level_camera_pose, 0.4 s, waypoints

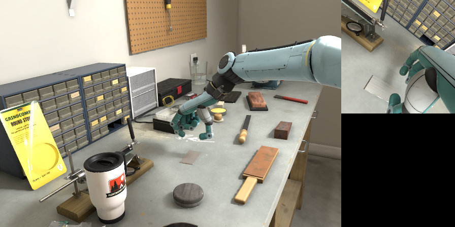R 48 380 840, -4 100 -5, -91 -1 40, 29, tips 20 23 128, 19 88 129, 7 52 88, -12 48 79, -26 46 71. Camera 441, -2 33 94, 100 6 0
R512595460496600495409499540029t500500500i500500500m500500500r500500500l500500500

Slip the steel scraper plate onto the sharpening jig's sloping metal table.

R511612458496600495408498540030m500500499
